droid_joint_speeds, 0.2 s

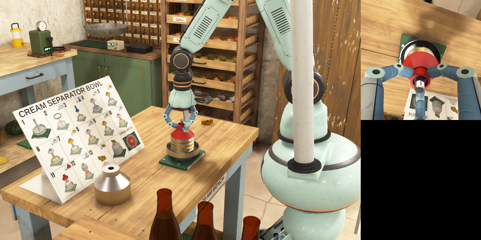R joints -20 12 128 -6 33 -51, 335 122 939, 0 -1 -100, 26 97 -1, 28, tips 0 -23 132, 19 10 132, -20 10 132. Torso joints 276. Base. Camera -255 1167 1480, 46 -80 -39, -87 -50 0

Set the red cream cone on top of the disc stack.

[0.01, 0.04, 0.00, 0.00, -0.04, 0.00, 0.79, 0.000, -0.030, 0.010, 0.038, 0.022, 0.014, -0.038, 0.023, 0.014, 0.000, 0.000, 0.000, 0.00]
